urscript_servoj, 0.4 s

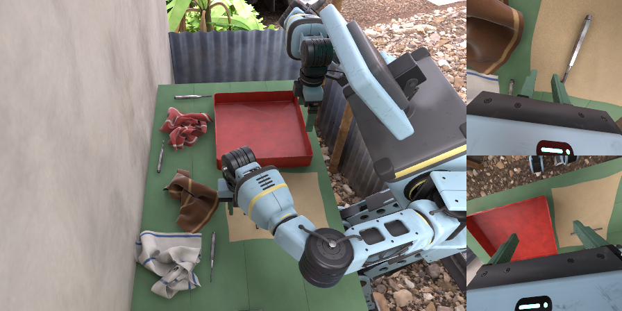R joints 154 35 -79 122 -55 99 -88, 347 -115 222, 0 0 -100, 0 100 0, 110. L joints 130 25 -90 89 95 -91 -28, 559 99 51, 0 -1 -100, -100 3 0, 30. Torso joints 282. Base. Camera 611 736 974, -4 -68 -73, -100 6 0
servoj([2.6913, 0.6028, -1.3858, 2.1251, -0.9534, 1.7271, -1.5284]) # right
rq_move(0) # right
servoj([2.2701, 0.4289, -1.5791, 1.5452, 1.6581, -1.5966, -0.4866]) # left
rq_move(185) # left
set_torso([0.282])
set_base([0.000, 0.000, 0.0000])

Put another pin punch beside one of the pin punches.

servoj([2.6904, 0.6031, -1.3865, 2.1258, -0.9541, 1.7266, -1.5284]) # right
servoj([2.2644, 0.4870, -1.5895, 1.3442, 1.6432, -1.6004, -0.7781]) # left
